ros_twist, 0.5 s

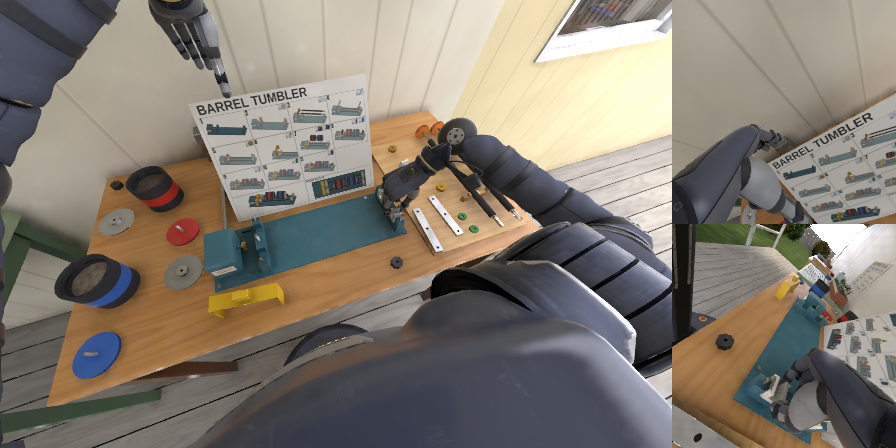R 360 -320 890, -1 1 -100, 12 99 1, 12, tips 16 27 124, 16 64 125, 7 45 63, -10 43 56, -22 41 51. L 610 -28 1179, 0 0 -100, -100 0 0, 96, tips 15 12 123, 21 -106 124, 4 -106 125, -13 -107 122, -28 -104 102. Base. Camera 112 -30 1386, 47 -22 -85, -43 -90 0

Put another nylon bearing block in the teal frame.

right_twist: {linear: {x: 0.000, y: 0.000, z: -0.009}, angular: {x: 0.00, y: 0.00, z: 0.00}}
right_gripper: {position: 0.015}
right_thumb: {thumb_x: -0.004, thumb_y: -0.040, thumb_z: 0.010}
right_index: {index_x: -0.004, index_y: 0.036, index_z: 0.011}
right_middle: {middle_x: 0.000, middle_y: 0.000, middle_z: 0.000}
right_ring: {ring_x: 0.000, ring_y: 0.000, ring_z: 0.000}
right_little: {little_x: 0.000, little_y: 0.000, little_z: 0.000}
left_twist: {linear: {x: 0.000, y: 0.000, z: 0.000}, angular: {x: 0.00, y: 0.00, z: 0.00}}
left_gripper: {position: 0.096}
left_thumb: {thumb_x: 0.000, thumb_y: 0.000, thumb_z: 0.000}
left_index: {index_x: 0.000, index_y: 0.000, index_z: 0.000}
left_middle: {middle_x: 0.000, middle_y: 0.000, middle_z: 0.000}
left_ring: {ring_x: 0.000, ring_y: 0.000, ring_z: 0.000}
left_little: {little_x: 0.000, little_y: 0.000, little_z: 0.000}
cmd_vel: {linear: {x: 0.000, y: 0.000}, angular: {z: 0.000}}
